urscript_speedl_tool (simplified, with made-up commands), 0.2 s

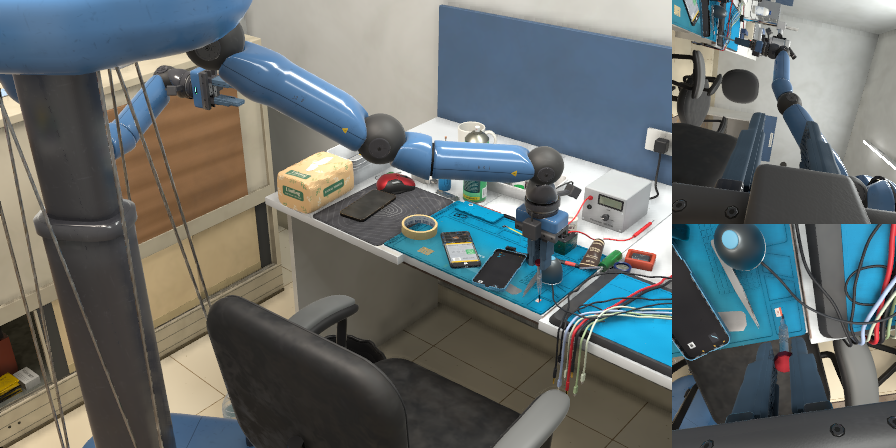R 383 908 1440, 6 100 6, 71 0 -71, 16. L -272 677 1884, 86 1 -52, 0 -100 -1, 35. Base. Camera 1774, -2 49 87, 100 4 0

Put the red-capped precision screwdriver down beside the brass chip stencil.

right: speedl(in_tool([-0.002, -0.005, 0.000, 0.00, 0.00, 0.00]), a=5)
right: rq_move(254)
left: speedl(in_tool([0.000, 0.000, 0.000, 0.00, 0.00, 0.00]), a=5)
left: rq_move(161)
set_base([0.000, 0.000, 0.00])
